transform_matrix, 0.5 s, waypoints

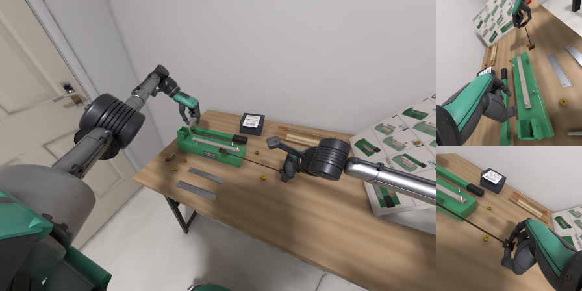R 507 -27 96, 2 20 -98, 100 -6 0, 9, tips 18 30 107, 18 62 108, 7 45 63, -10 43 56, -22 42 51. L 623 382 151, 0 0 -100, -24 97 0, 14, tips 15 -26 124, 15 -67 125, 6 -43 74, -10 -40 66, -21 -39 59. Base. Head 23 33. Camera 144 34 491, 69 33 -64, 38 -92 -5
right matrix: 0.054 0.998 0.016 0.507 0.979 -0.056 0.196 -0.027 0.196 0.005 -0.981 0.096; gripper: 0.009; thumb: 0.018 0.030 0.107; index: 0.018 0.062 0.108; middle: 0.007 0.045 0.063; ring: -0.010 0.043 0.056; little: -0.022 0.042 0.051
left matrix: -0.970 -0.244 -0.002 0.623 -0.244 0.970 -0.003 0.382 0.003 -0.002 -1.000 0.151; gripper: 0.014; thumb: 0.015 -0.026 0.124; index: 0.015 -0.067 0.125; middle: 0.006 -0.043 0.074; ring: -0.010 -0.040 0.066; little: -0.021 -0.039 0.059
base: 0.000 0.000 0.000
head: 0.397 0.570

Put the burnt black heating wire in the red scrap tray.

right matrix: 0.051 0.999 0.010 0.455 0.980 -0.052 0.192 -0.137 0.192 0.000 -0.981 0.086; gripper: 0.000; thumb: 0.018 0.034 0.104; index: 0.019 0.055 0.105; middle: 0.007 0.044 0.063; little: -0.021 0.041 0.051
left matrix: -0.970 -0.244 -0.001 0.623 -0.244 0.970 -0.002 0.382 0.002 -0.002 -1.000 0.152; thumb: 0.015 -0.027 0.124; middle: 0.007 -0.043 0.073; ring: -0.010 -0.040 0.065
